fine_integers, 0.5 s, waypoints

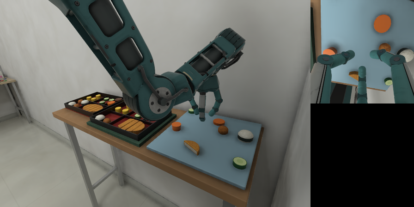R 473 -60 81, 3 1 -100, -23 -97 -1, 39, tips 0 -28 153, 24 14 153, -24 14 153. Base. Camera -25 -260 345, 71 60 -38, 61 -78 -9
47327,-6022,8082,-31110,3631,-483,3867,0,-2770,15290,2403,1388,15296,-2377,1372,15251,0,0,0

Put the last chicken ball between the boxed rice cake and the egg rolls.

49720,-12369,5801,-31079,5069,9,3918,0,-2692,15281,2444,1338,15291,-2343,1410,15256,-8,0,-4
